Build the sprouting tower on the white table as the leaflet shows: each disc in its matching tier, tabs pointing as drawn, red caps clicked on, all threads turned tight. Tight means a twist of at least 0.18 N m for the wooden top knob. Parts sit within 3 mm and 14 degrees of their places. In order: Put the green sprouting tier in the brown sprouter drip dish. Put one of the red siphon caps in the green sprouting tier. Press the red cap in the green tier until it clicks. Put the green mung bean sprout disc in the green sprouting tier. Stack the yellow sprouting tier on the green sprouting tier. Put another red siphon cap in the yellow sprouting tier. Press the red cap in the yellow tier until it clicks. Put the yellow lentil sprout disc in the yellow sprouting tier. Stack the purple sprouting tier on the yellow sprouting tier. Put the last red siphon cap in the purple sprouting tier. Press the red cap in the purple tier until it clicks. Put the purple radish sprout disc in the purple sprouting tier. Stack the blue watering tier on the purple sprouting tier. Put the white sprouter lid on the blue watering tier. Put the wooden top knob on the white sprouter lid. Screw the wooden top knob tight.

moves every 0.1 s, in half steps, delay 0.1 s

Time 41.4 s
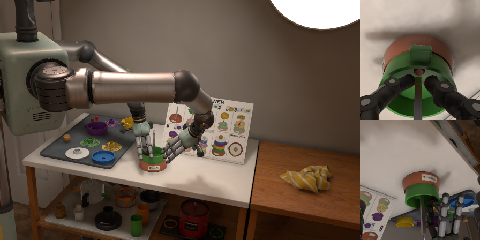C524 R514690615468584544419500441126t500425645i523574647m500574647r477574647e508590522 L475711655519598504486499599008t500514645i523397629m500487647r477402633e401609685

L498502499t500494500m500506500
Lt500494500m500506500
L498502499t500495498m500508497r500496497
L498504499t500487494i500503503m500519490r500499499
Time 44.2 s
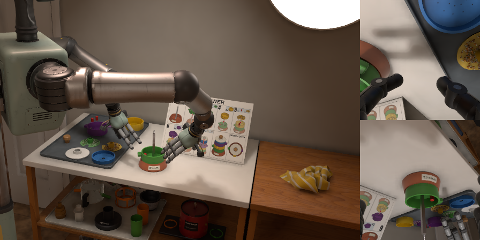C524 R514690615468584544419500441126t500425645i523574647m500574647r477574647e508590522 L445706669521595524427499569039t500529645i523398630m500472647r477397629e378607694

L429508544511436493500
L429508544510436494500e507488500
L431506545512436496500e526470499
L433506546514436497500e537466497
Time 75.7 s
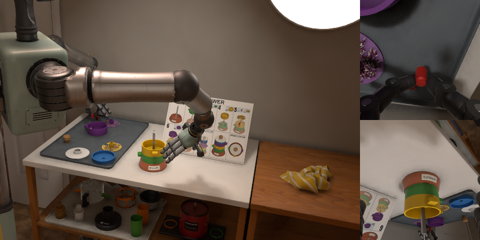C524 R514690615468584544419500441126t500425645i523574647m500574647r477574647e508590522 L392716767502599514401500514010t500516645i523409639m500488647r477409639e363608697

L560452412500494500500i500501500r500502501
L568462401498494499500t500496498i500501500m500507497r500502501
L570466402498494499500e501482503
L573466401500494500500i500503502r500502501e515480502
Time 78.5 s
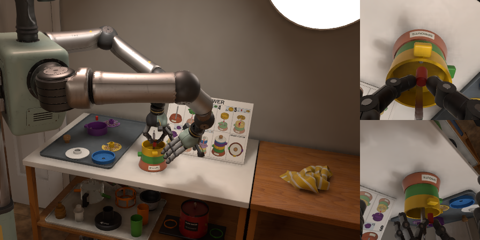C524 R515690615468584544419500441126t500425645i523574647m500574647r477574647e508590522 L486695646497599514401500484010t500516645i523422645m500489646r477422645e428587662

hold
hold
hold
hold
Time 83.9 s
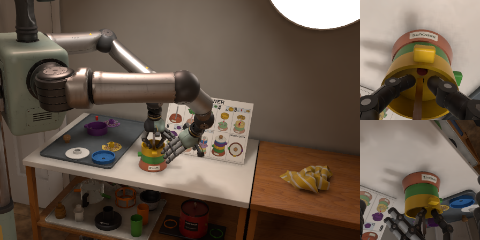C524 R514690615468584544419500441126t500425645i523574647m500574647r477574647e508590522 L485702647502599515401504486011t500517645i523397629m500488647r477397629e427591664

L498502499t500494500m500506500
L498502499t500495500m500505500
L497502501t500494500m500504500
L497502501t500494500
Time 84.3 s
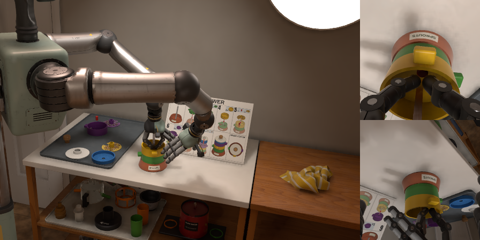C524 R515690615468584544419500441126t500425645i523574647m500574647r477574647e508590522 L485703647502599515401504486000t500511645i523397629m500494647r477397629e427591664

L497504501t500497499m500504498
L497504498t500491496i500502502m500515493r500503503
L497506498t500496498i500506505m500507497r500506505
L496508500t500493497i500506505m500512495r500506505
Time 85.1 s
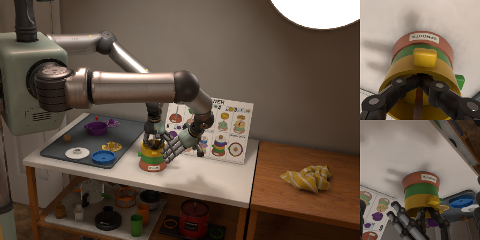C524 R514690615468584544419500441126t500425645i523574647m500574647r477574647e508590522 L485705647502599516401505486000t500508645i523405636m500494647r477405636e428593664

hold
Li500503502
Li500505503r500503502
L496512500i500505503r500504502
L496510500t500480489i500503502m500532480
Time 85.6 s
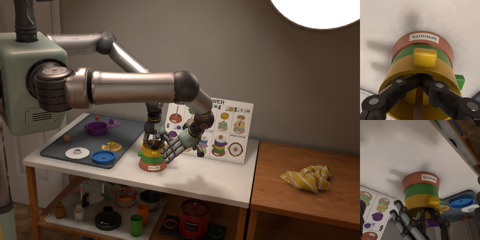C524 R514690615468584544419500441126t500425645i523574647m500574647r477574647e508590522 L485705647502599516401505486000t500508645i523411640m500494647r477411640e428593663

L496492500t500489493i500497498m500521487r500498498
L495470497t500507499i500490493m500497497r500488492
L490450478500508500500t500518500i500490493m500480499r500484489
L479444462500518500500t500521500i500489492m500475500e498458499
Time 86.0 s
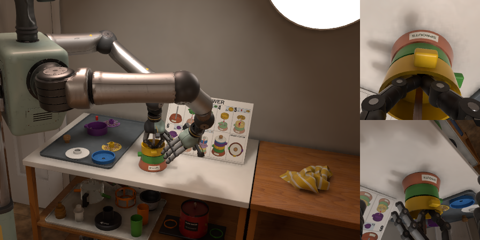C524 R515690615468584544419500441126t500425645i523574647m500574647r477574647e508590522 L485703647502599515401504486000t500510645i523411640m500495646r477411639e427591664

L451470485503538502500i500490492m500479502r500493494
L426498519503554502500t500510500m500490501
L415514538503560502500t500504500r500497497
L414516546504564500500e428500569
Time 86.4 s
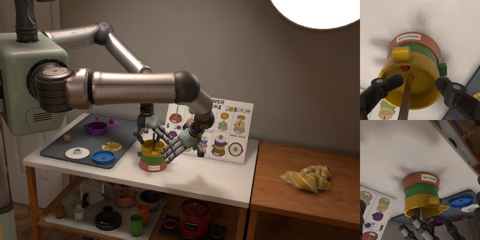C524 R515690614468584544419500441126t500425645i523574647m500574647r477574647e508590522 L476696644505599516401503512038t500529645i523399631m500472647r477400631e422584669

L419516545504564500500e422510568
L422516544504564500500r500497497e410524569
L427516545504562498500e400532566
L429516548504564498500e386532562
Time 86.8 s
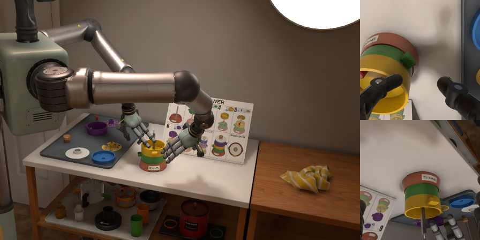C524 R514690615468584544419500441126t500425645i523574647m500574647r477574647e508590522 L459700655513598515418503557040t500530645i523399630m500472647r477400631e405585684

L436516553504564498500e379538554
L440516557504564498500e377532543
L445516558504564498500e380528529
L449514562505564496500e384520519
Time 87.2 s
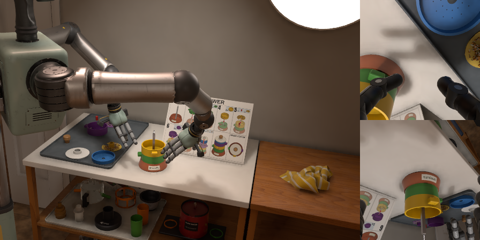C524 R514690615468584544419500441126t500425645i523574647m500574647r477574647e508590522 L445704666522597509453502588040t500530645i523398630m500472647r477400631e379592696

L454516561503564495500e394520509
L458514566500566496500e410514502
L463516566500566496500
L469516568501564494500
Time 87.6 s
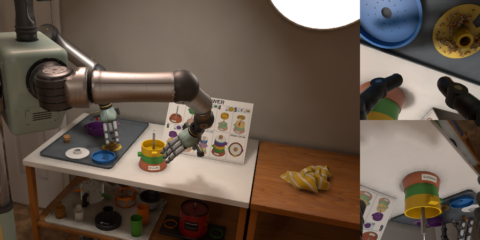C524 R514690615468584544419500441126t500425645i523574647m500574647r477574647e508590522 L435707680527596499499501600040t500530645i523398630m500472647r477400631e355596698

L471524564500560496500e476516497
L474528555500550496500
L482532534499532497500
L491532515501518498500
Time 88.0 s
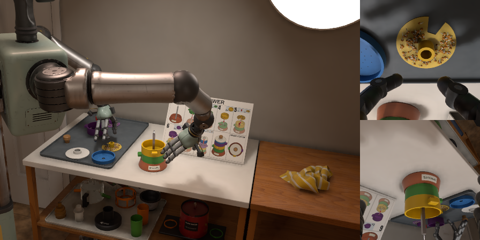C524 R514690615468584544419500441126t500425645i523574647m500574647r477574647e508590522 L429712694528595487541500591040t500530645i523398630m500472647r477400631e348599697

L496522502
hold
hold
hold
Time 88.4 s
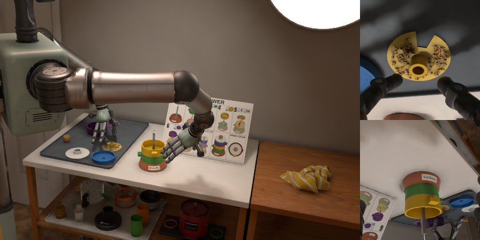C524 R514690615468584544419500441126t500425645i523574647m500574647r477574647e508590522 L428717696527595485548500588040t500530645i523398630m500472647r477400631e350600697

hold
hold
L502496497
hold
hold
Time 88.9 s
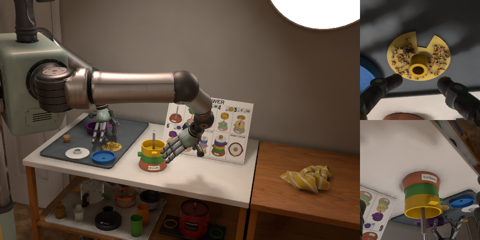C524 R514690615468584544419500441126t500425645i523574647m500574647r477574647e508590522 L428717696527595485548500588040t500530645i523398630m500472647r477400631e350600697

hold
L502516492
L507532488
L506536490
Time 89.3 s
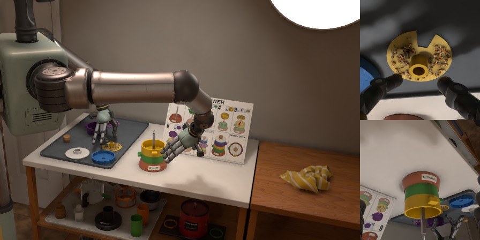C524 R514690615468584544419500441126t500425645i523574647m500574647r477574647e508590522 L429720695527595485548500588040t500530645i523398630m500472647r477400631e350601697

L501526494
L499514497
hold
hold
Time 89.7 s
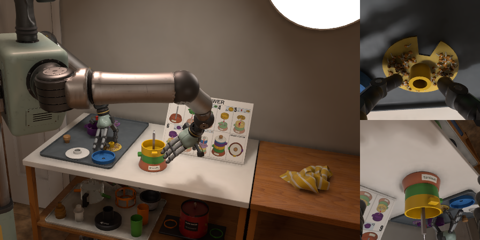C524 R514690615468584544419500441126t500425645i523574647m500574647r477574647e508590522 L430725694527595485548500588040t500530645i523398630m500472647r477400631e354604697

hold
L499498497t500499500m500502500r500497498
Lt500495500m500506500
Lt500492500m500509500
Lt500489500m500511500
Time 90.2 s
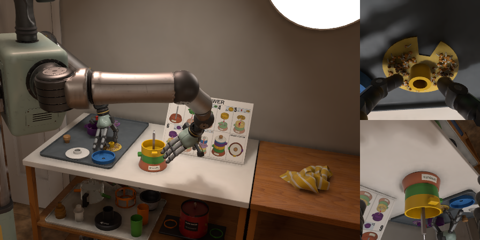C524 R514690615468584544419500441126t500425645i523574647m500574647r477574647e508590522 L429725694527595485548500588038t500529645i523398630m500473647r477399630e354604697

Lt500498500i500499499m500503499
Lt500494498i500501500m500509497r500503502
Lt500499500i500499499m500502500r500499500
Lt500494499i500500499m500509498r500502501
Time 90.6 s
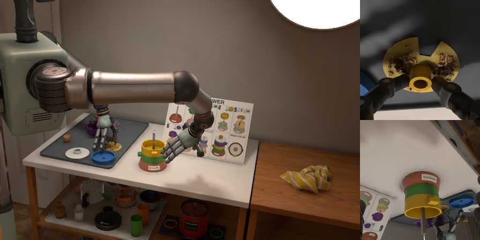C524 R514690615468584544419500441126t500425645i523574647m500574647r477574647e508590522 L429725694527595485548500588023t500522645i523399631m500481646r477398630e354604697

Lt500490497i500501501m500515495r500504503
Lt500487495i500505504m500519492r500506505
L499494497i500506505r500506505
L499474497t500487496i500506505r500506505
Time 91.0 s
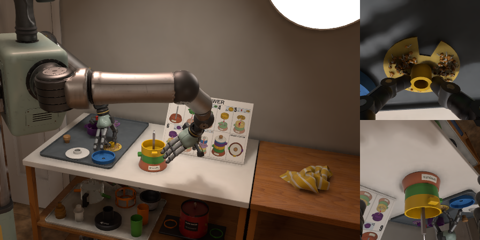C524 R514690615468584544419500441126t500425645i523574647m500574647r477574647e508590522 L429725694527595485548500588019t500520644i523403634m500484646r477402632e354604697

L499450497t500488496i500505504m500519492r500507505
L503428495500494500500r500507504
L510420487500484500500i500502502r500507504
L525420478500462500500r500507504e490472501
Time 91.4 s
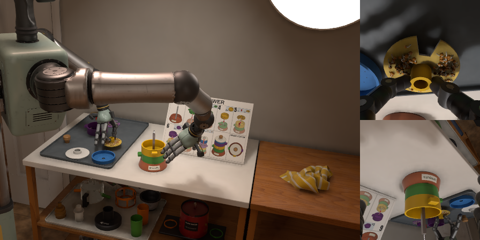C524 R514690615468584544419500441126t500425645i523574647m500574647r477574647e508590522 L430716694528595486546500589018t500520644i523410639m500484646r477410638e349600697

L538428467500442500500r500506504
L548436463500434500500r500506503
L549442462500432500500r500506503
L549444462500430500500
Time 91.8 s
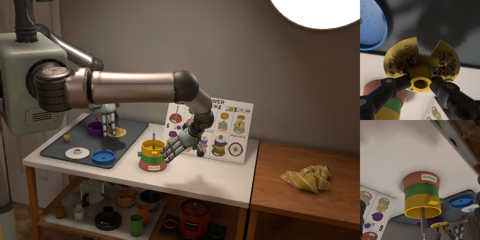C524 R514690615468584544419500441126t500425645i523574647m500574647r477574647e508590522 L437700689531595497511500599018t500520644i523412641m500484646r477417643e348596698

L548448463500430500500
L548452463500430500500e594478498
L549454462500430500500
L549458462500428500500
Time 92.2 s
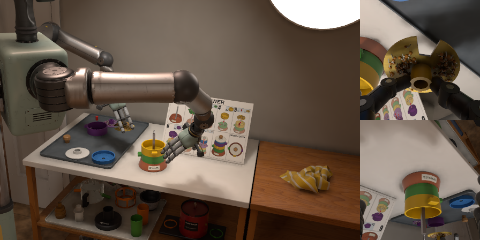C524 R514690615468584544419500441126t500425645i523574647m500574647r477574647e508590522 L447689682529595512460500592018t500520644i523412641m500484646r477421644e363593698

L548464463500430500500e619476473
L550466463500430500500e627456459
L549468462500428500500e629440444
L549472462500428500500i500499499r500501501e622438433
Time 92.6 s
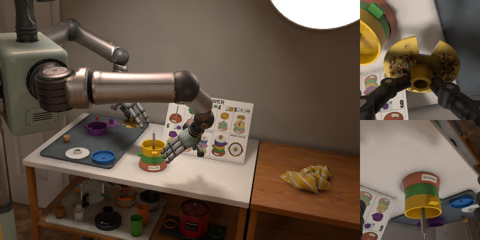C524 R514690615468584544419500441126t500425645i523574647m500574647r477574647e508590522 L458682674519595524420500560018t500520644i523412641m500484646r477421644e387586693

L548476463500428500500e612440422
L548478466501428498500e602448414
L549480464501432498500e592462413
L557490459500440500500e588480408
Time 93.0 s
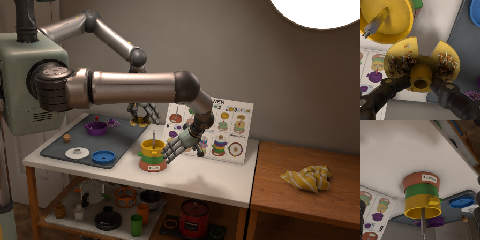C524 R514690615468584544419500441126t500425645i523574647m500574647r477574647e508590522 L469677667503595531401500511018t500520644i523415643m500484646r477422645e411573677

L563498456500452500500e579498410
L557504459501472498500e561516429
L540506468501490498500e540520452
L516504484
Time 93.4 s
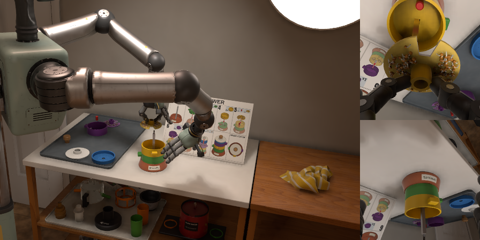C524 R515690615468584544419500441126t500425645i523574647m500574647r477574647e508590522 L482676658492595530403500475018t500520644i523416643m500484646r477422645e427571660

hold
L495498501498500499500
hold
L497500501
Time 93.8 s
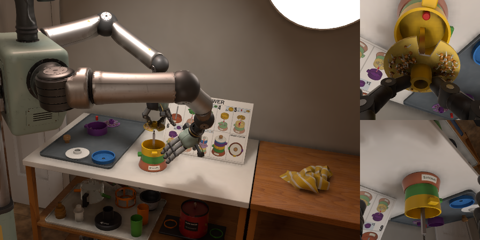C524 R514690615468584544419500441126t500425645i523574647m500574647r477574647e508590522 L484677656492595530403500475018t500520644i523416643m500484646r477422645e429572657

L498512503501504498500
L497524505502508497500
L495530504
L495532501
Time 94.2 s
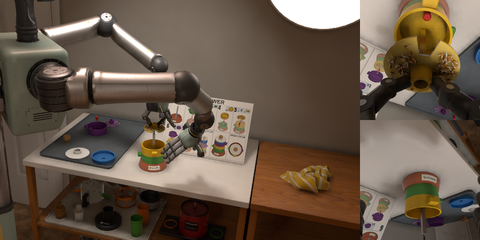C524 R515690615468584544419500441126t500425645i523574647m500574647r477574647e508590522 L484680656494595531403501477018t500520644i523416643m500484646r477422645e429574658

L496532500
L497534501
L497540501
L497548501e510530492
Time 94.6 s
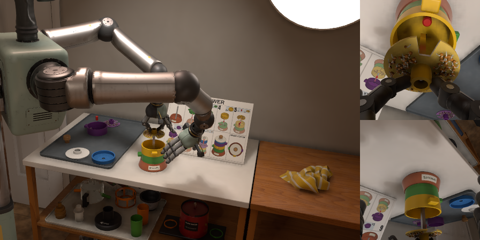C524 R514690615468584544419500441126t500425645i523574647m500574647r477574647e508590522 L484687656494595531402501478018t500520644i523416643m500484646r477422645e430578658

L498542499
L498532499
L496516500
L496504500
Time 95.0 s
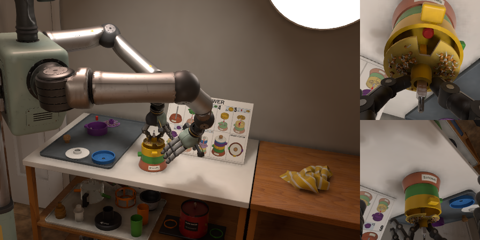C524 R515690615468584544419500441126t500425645i523574647m500574647r477574647e508590522 L484696656494595531402501478018t500520644i523416643m500484646r477422645e432584657

L497498501
hold
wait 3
L495498501
hold
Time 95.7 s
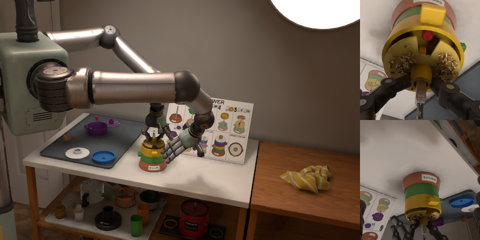C524 R515690615468584544419500441126t500425645i523574647m500574647r477574647e508590522 L484697657495595531402502478018t500520644i523416643m500484646r477422645e432585657

hold
L496504500
L497510498503502499500
L497518498
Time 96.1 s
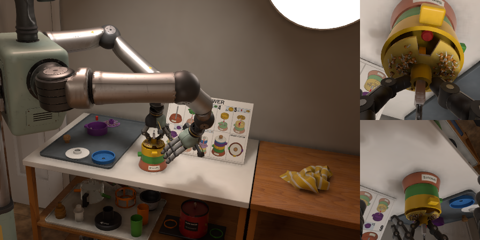C524 R515690615468584544419500441126t500425645i523574647m500574647r477574647e508590522 L484698656495595531402502478018t500520644i523416643m500484646r477422645e432585657

L497526498
L497530501
Re499504506 L497528501e503540499
L497526501e502538501
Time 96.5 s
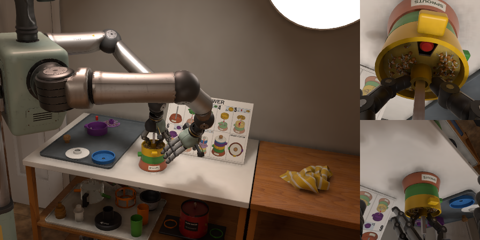C524 R515690615468584544419500441126t500425645i523574647m500574647r477574647e508590522 L484704656495595532402502479018t500520644i523416643m500484646r477422645e433589656

L496524500
L496514500
hold
hold
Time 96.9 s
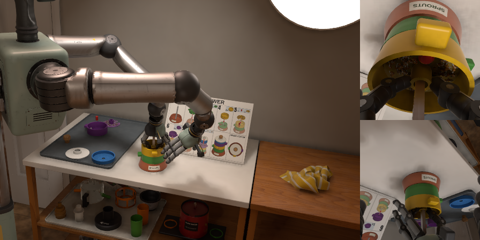C524 R515690615468584544419500441126t500425645i523574647m500574647r477574647e508590522 L484708656495595532402502479018t500520644i523416643m500484646r477422645e433594656

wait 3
L497498501t500494498i500498499m500510496
Lt500501500i500499500m500501500
Lm500499500
Lt500501500
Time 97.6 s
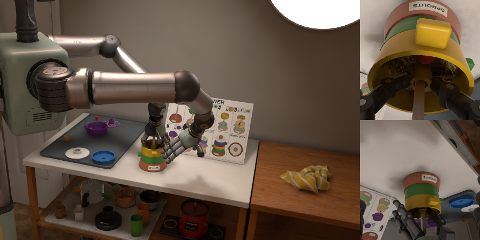C524 R515690615468584544419500441126t500425645i523574647m500574647r477574647e508590522 L484708656495595532402502479020t500520644i523415643m500483646r477422645e433594656

Lt500501500i500501500m500499500
L497494501t500501500i500499500m500499500r500498499
L498476499t500504500i500498499m500495500r500496498
L499458495i500496498
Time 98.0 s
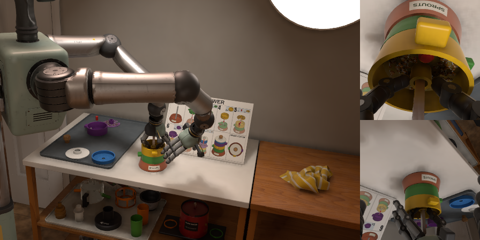C524 R515690615468584544419500441126t500425645i523574647m500574647r477574647e508590522 L484707656495595532402502479023t500522644i523415643m500481647r477421645e433594656

L503448476i500494496r500492496
L505448456t500501500i500492494r500486492
L507458453i500491493r500487491
L505472464i500493495r500489492
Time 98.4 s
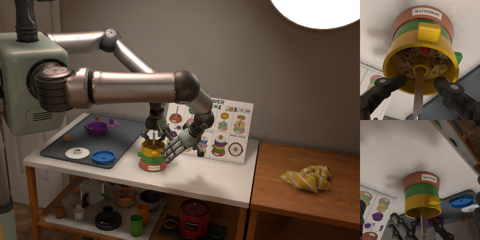C524 R514690615468584544419500441126t500425645i523574647m500574647r477574647e508590522 L485697650495595532402502479031t500525645i523410640m500477646r477410639e433588655

L502486480i500488490
Lr500494496
Li500493494
Li500494495
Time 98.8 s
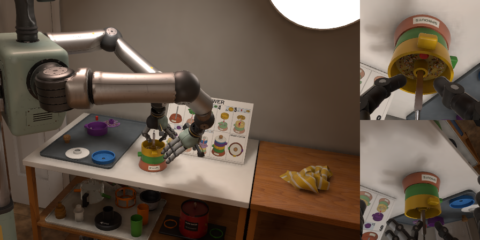C524 R515690615468584544419500441126t500425645i523574647m500574647r477574647e508590522 L486694647495595532402502479031t500525645i523403634m500476646r477404635e434587653

Lt500501500i500496497m500499500r500496496
Lt500508503i500501500m500492502r500501500
Lt500522505i500511508m500478504r500510507
Lt500541503i500520513m500461502r500519512
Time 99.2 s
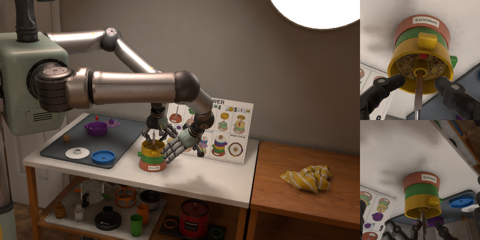C524 R514690615468584544419500441126t500425645i523574647m500574647r477574647e508590522 L486694647495595532402502479038t500528646i523401632m500473648r477402633e434587653

Lt500541500i500522513m500459499r500522513
Lt500533496i500517509m500472497r500517509
Li500510504m500484496
Lt500509496
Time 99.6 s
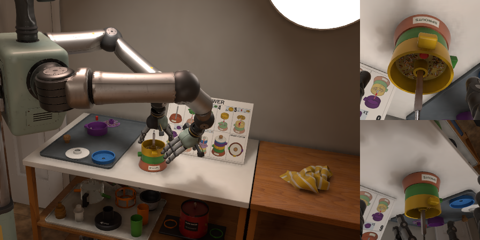C524 R515690615468584544419500441126t500425645i523574647m500574647r477574647e508590522 L486694647495595532402502479120t500569648i523423646m500431648r477424646e434587653

Lt500505498
L496498502t500501498i500502500m500501499r500502500
L486500520t500497499i500505500m500504500r500505500
L474502543502498501500t500495502i500503501m500503501r500503501e486494524
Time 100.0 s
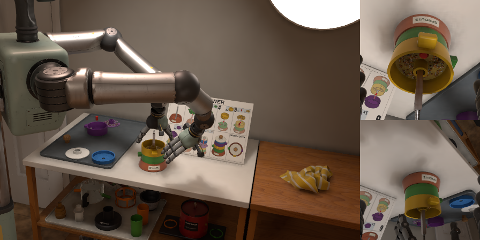C524 R515690615468584544419500441126t500425645i523574647m500574647r477574647e508590522 L486694647495595532402502479126t500574645i523427647m500428647r477427647e434587653

L461504570t500500499i500501500m500501500r500500499
L452506588502498501500t500499500r500499500
L445508600502498501500t500492502i500505501m500505501r500504501
L442508605502498501500t500500499i500501500m500501500r500501500e450494561
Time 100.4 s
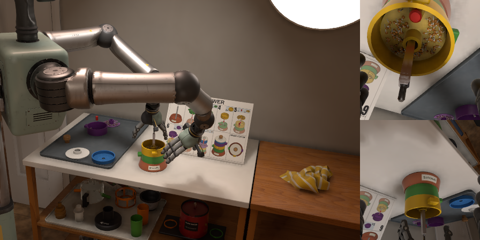C524 R515690615468584544419500441126t500425645i523574647m500574647r477574647e508590522 L477696663494594533403501478123t500571645i523430647m500430647r477429647e428585662

L438508603503498502500t500497500i500501500m500501500r500502500
L433508600t500492502i500503501m500504501r500504501e441510560
L428508592503498502500t500501500i500499500m500499500r500499500e434514560
L423508589t500503499i500499499m500498499r500499499e432512555
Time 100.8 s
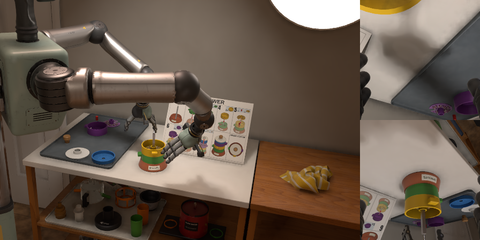C524 R514690615468584544419500441126t500425645i523574647m500574647r477574647e508590522 L464698685492593535403501476114t500566647i523433648m500434648r477432648e416585676

L418508586504498500500m500497499e419520557
L416508582r500500499e421520551
L411510579503498502500e419512542
L409508571503498502500e416520539
